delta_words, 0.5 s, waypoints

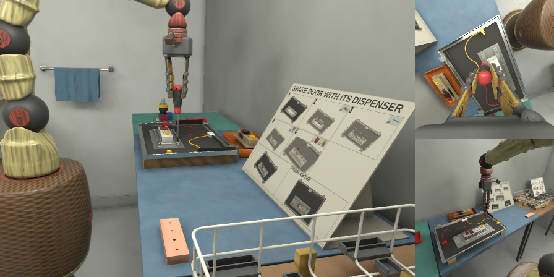R -100 113 1060, 0 100 0, -99 0 17, 30. Camera 301, 1 25 97, 100 -2 0

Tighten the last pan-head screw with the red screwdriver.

R right 1 down 3 near 1 ccw 55 close 30
